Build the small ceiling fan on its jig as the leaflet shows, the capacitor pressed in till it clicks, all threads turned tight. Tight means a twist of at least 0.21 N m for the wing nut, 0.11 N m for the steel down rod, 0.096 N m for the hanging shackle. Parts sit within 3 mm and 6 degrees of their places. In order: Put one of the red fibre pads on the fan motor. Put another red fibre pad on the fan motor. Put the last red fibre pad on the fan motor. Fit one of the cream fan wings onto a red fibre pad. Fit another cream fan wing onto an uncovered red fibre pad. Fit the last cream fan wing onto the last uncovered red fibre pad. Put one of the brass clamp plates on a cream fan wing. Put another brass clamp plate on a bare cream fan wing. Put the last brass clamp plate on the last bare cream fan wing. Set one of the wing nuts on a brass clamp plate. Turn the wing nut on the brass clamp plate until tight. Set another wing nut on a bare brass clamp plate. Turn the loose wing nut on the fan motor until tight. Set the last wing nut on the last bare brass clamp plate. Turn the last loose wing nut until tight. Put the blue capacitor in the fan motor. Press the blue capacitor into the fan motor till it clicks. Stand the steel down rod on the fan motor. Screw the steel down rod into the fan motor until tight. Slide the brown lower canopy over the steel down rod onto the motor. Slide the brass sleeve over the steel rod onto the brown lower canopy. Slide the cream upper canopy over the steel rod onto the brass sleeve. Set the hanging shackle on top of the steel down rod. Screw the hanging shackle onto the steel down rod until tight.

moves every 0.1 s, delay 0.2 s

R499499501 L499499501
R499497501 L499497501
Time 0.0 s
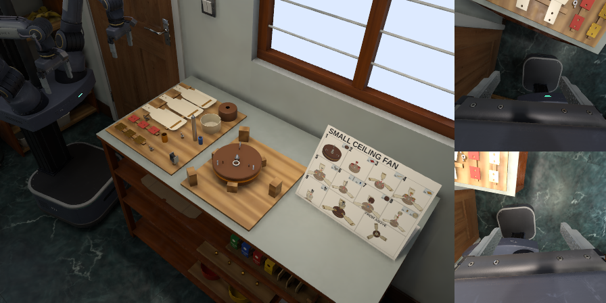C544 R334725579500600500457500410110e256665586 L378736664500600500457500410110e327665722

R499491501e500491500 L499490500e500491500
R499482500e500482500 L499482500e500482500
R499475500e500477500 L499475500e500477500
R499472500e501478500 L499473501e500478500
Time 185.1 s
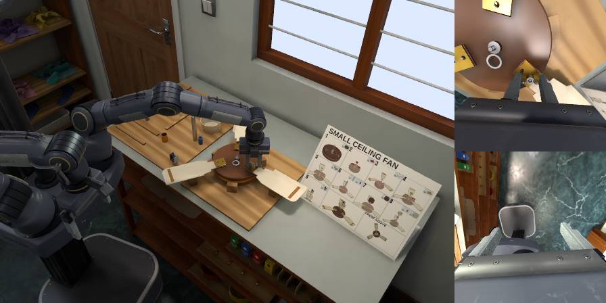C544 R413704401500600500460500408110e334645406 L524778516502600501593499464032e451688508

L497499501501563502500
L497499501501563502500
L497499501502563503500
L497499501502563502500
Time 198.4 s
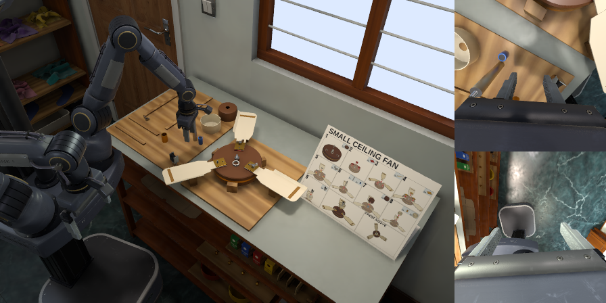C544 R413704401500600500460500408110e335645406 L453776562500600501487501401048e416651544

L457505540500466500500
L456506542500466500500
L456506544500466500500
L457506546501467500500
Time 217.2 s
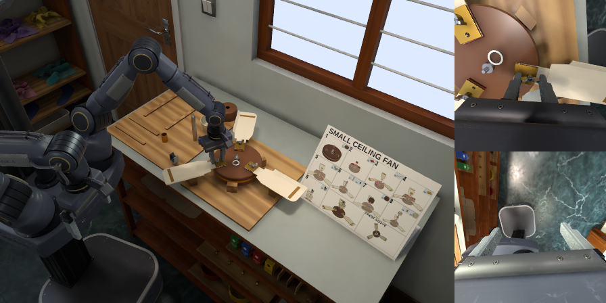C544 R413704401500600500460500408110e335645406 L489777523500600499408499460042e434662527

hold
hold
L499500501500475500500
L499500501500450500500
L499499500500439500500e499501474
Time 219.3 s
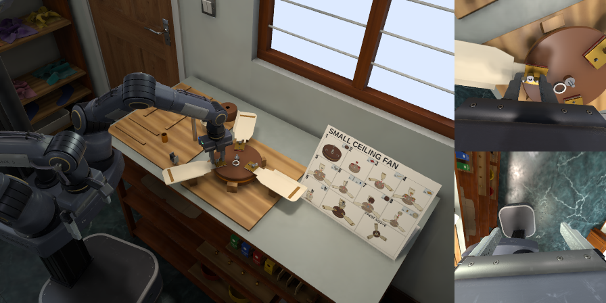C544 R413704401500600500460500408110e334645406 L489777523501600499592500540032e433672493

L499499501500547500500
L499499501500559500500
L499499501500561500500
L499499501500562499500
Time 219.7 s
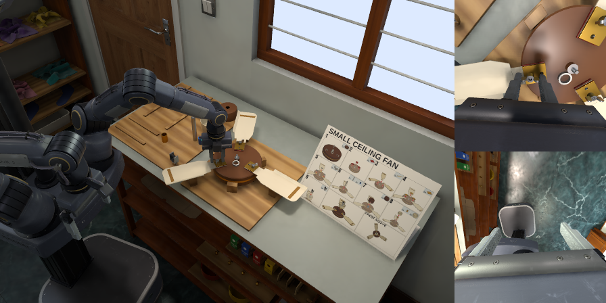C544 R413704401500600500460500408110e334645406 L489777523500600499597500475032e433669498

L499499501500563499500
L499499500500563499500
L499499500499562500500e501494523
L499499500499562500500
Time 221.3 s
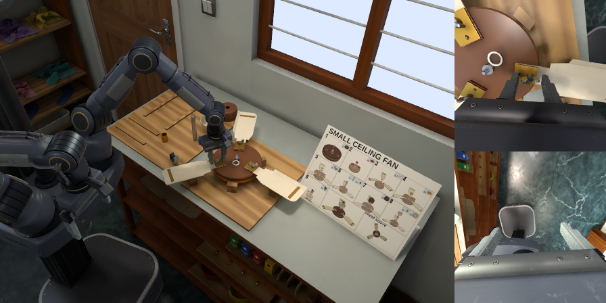C544 R413704401500600500460500408110e334645406 L489777523500600499408500460042e434662527

hold
L499499500500475500500
L499499500500450500500
L499499500500438501500
L499499501500437501500e500503474
L499499501500438500500
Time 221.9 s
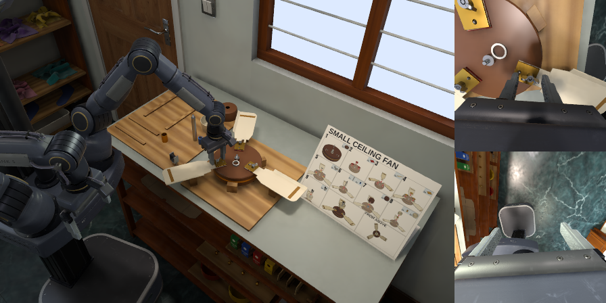C544 R413704401500600500460500408110e334645406 L489777523500600499435499424042e434662522

L499499500500438500500
L499500500500438501500
L499500500500438501500
L499499500500439500500e500508473
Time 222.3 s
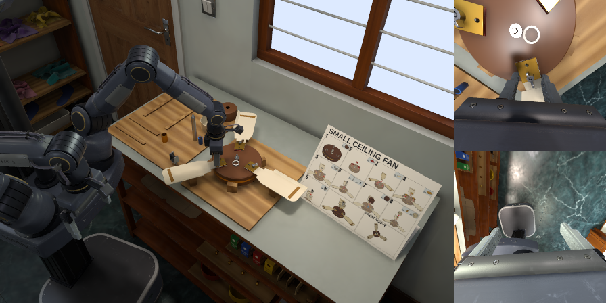C544 R413704401500600500460500408110e334645406 L489777523500600499519499402042e434664512

L499499500500438500500
L499499500500438500500
L499500501500439501500
L499500501500437501500
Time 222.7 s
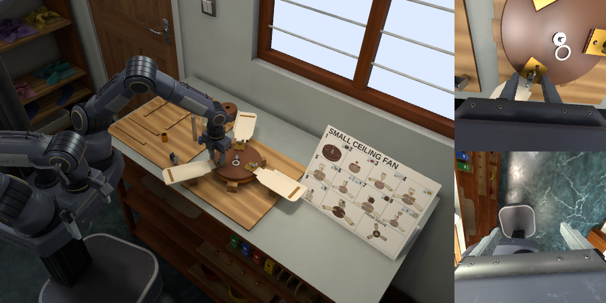C544 R413704401500600500460500408110e334645406 L489777522500600499593499463042e433667501

L499499500500442500460e500515476
L499499500500463500460
L499499500500486500460
hold
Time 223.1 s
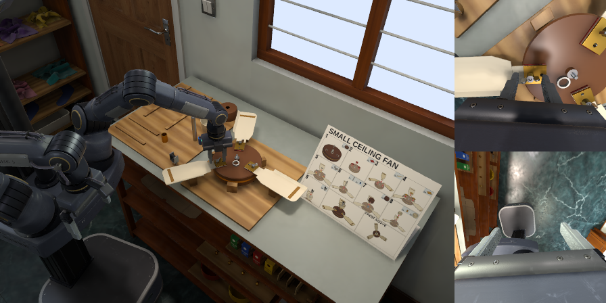C544 R413704401500600500460500408110e334645406 L489777522500600499593500538042e433672492

L499500501500500500464
hold
L499500501500505500500
L499500501500525500500
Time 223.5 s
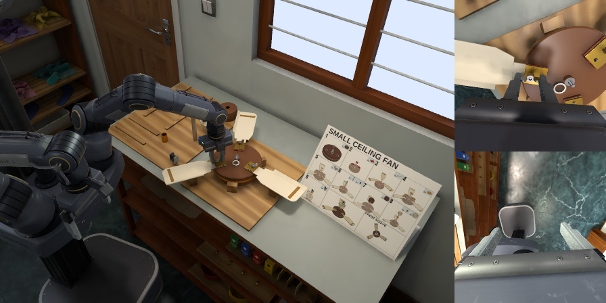C544 R413704401500600500460500408110e334645406 L489777523500600499591500540032e433672492

L499500501500547500500
L499500501500559499500
L499500501500563499500
L499500501500561499500e501490523
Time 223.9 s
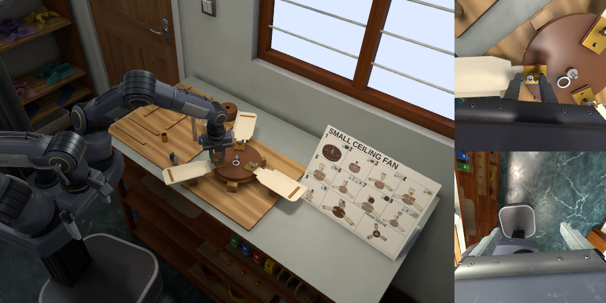C544 R413704401500600500460500408110e334645406 L489777523500600499599500485032e433668499

L499500500499562499500
L499500500499562499500
L499500500499561499500
L499500500499561500500
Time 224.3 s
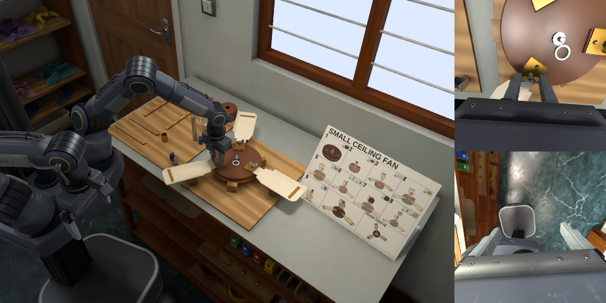C544 R413704401500600500460500408110e334645406 L489777523500600500550500413032e434664509

L499500500499562500500e501497522
L499500500499562499500
L499500500500562499500
L499500500500562500500
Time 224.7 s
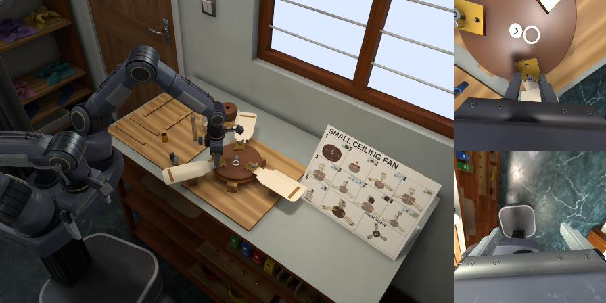C544 R413704401500600500460500408110e335645406 L489777523500600499465499406032e434662518

L499500500500557500510
L499499500500538499500
L499499500500516499500
hold
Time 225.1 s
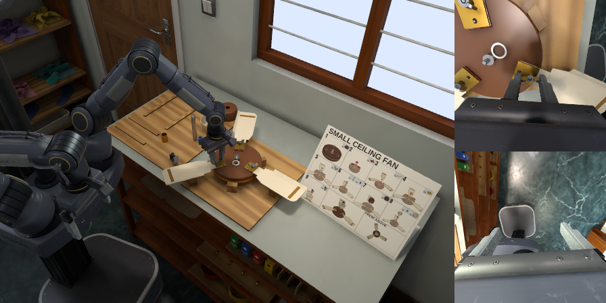C544 R413704401500600500460500408110e335645406 L489777523500600499410500457032e434662527

hold
hold
hold
hold
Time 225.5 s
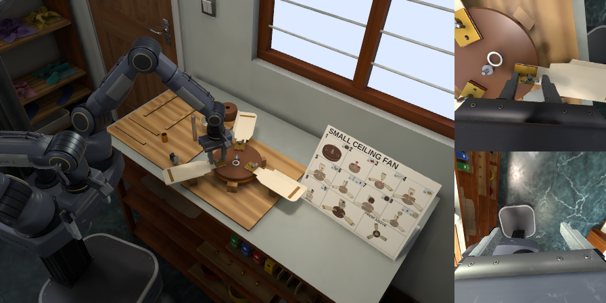C544 R413704401500600500460500408110e334645406 L489777523501600499408500460042e434662527

L499500501499475501500
L499500501499450501500e501501481
L499499500500438500500
L499499499501438500500
L499499500500438501500
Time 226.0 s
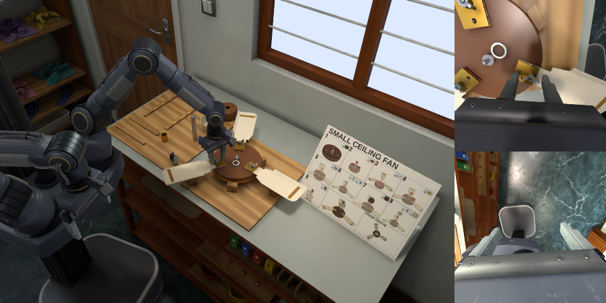C544 R413704401500600500460500408110e334645406 L489777523500600499435499424042e434662521

L499499500500437501500
L499499501500438500500
L499500500500438500500e500508473
L499500500500438500500
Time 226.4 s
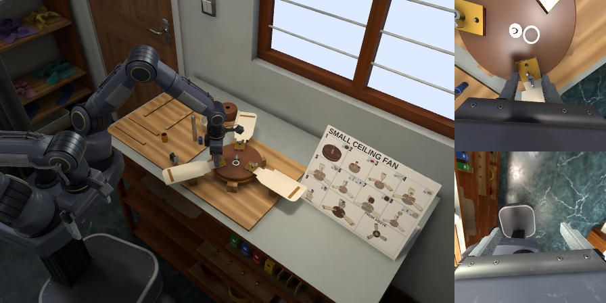C544 R413704401500600500460500408110e334645406 L489777523500600499530499405042e434663512

L499499500500439500500
L499499501500438501500
L499500501500439501500
L500500500500438500500e501515474
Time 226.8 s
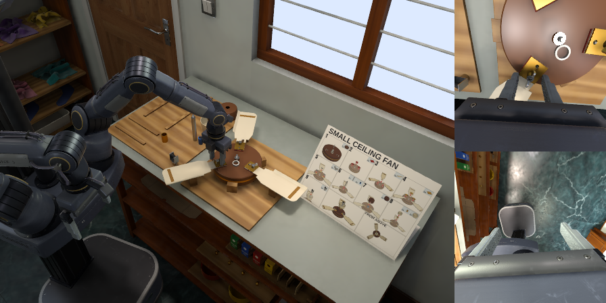C544 R413704401500600500460500408110e334645406 L489777523500600499589499454042e433667501

L499499500500443500460
L499499500500464500460
L499499501500486500460
hold
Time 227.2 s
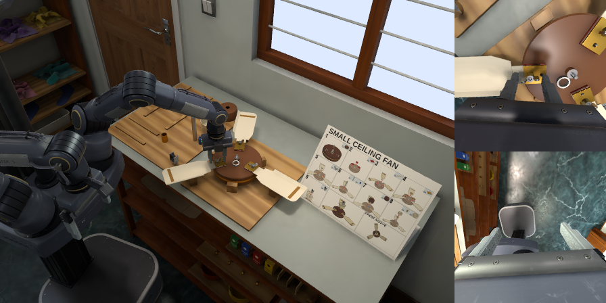C544 R413704401500600500460500408110e334645406 L489777523500600499594500535042e433672492

hold
L499500500500501500467
L499500500500505500500
L499500500500525500500
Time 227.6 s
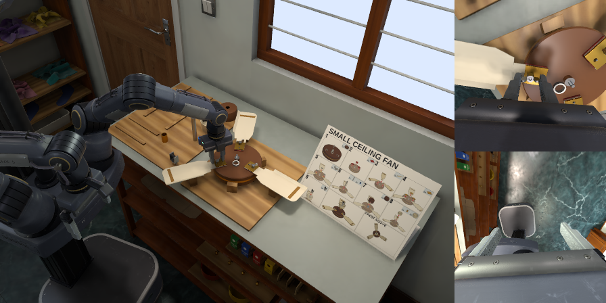C544 R413704401500600500460500408110e334645406 L489777523500600499592500540032e433672492

L499500500500547500500
L499500500500559500500e501489521
L499500500499561499500
L499500500499562500500
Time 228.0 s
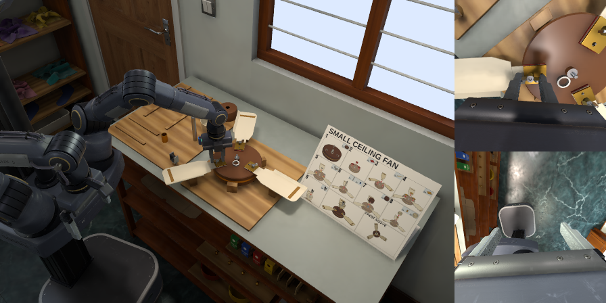C544 R413704401500600500460500408110e334645406 L489777523500600500599500485032e433669498

L499500500499562499500
L498500500499563499500e501492523
L498500500499561499500
L498500500500562500500
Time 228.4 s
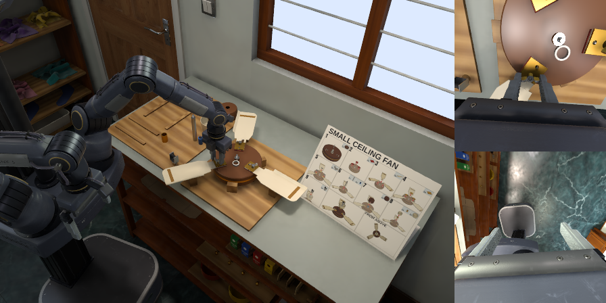C544 R413704401500600500460500408110e334645406 L489777523500600499560499420032e434664508

L498500500500563500500
L498500500500562500500
L498500500500561500500
L498500501500561500500
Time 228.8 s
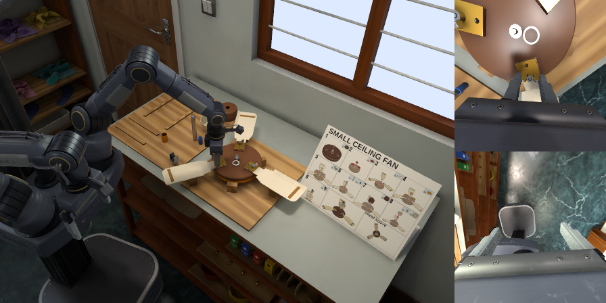C544 R413704401500600500460500408110e334645406 L489777523500600499474499403032e434662519

L498500501500559499510
L499500501500539499500
L499499501500516500500
hold
